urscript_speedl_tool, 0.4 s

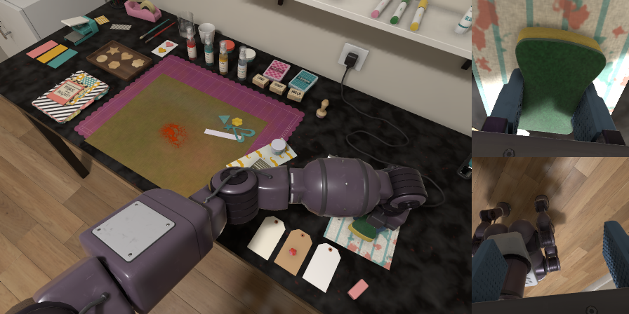R 142 422 -474, 0 100 0, 20 0 -98, 94. L 353 687 268, 0 100 0, 80 0 -60, 46. Camera 726, 1 83 55, 100 -1 0

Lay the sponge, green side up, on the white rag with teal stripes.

speedl(in_tool([0.000, -0.001, 0.000, 0.00, 0.00, 0.00]), a=5) # right
rq_move(0) # right
speedl(in_tool([0.001, 0.001, 0.015, 0.00, 0.00, 0.00]), a=5) # left
rq_move(137) # left
